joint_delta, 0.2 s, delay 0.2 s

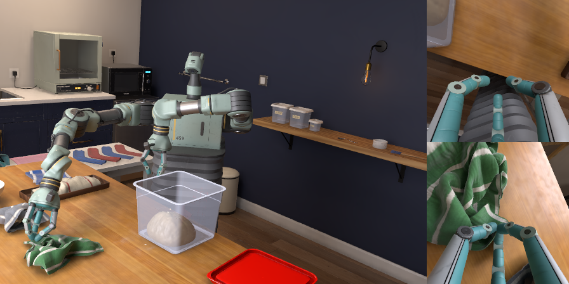R joints 93 40 -115 55 -105 47 -75, 746 -425 919, 57 -9 -82, -9 -100 4, 0, tips 0 -10 145, 5 3 142, -7 5 144. L joints 113 -1 -99 104 -99 87 -7, 373 -111 1031, 5 -6 -100, 11 -99 7, 34, tips 0 25 147, 22 -12 147, -22 -13 146. Torso joints 365. Base. Camera 1942 76 1579, -97 1 -25, -1 100 9

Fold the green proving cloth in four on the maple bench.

R500499500497504507492500t500509496i493496497m509494495 L500500500500500500500499t500499500i499500500m501500500
